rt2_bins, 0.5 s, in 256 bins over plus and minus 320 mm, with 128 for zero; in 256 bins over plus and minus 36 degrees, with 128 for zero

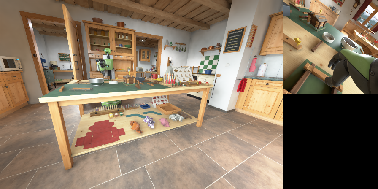R 705 -117 854, -2 3 -100, 100 5 -2, 32, tips 15 23 124, 24 70 126, 6 70 125, -10 40 66. Base. Camera 2455 -114 988, -90 35 -27, 36 93 2

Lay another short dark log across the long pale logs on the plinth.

0 128 128 137 128 128 128 169 128 128 128 128 128 128 128 128 128 128 128 128 128 128 128
